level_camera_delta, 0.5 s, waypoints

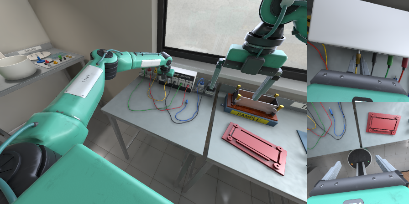R 246 221 288, 0 100 0, 88 0 -47, 110. L 101 496 755, 16 94 30, 89 -1 -46, 13. Camera 1428, 0 69 73, 100 0 0

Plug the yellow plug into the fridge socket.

R500500500500500500500 L506500512500500500487
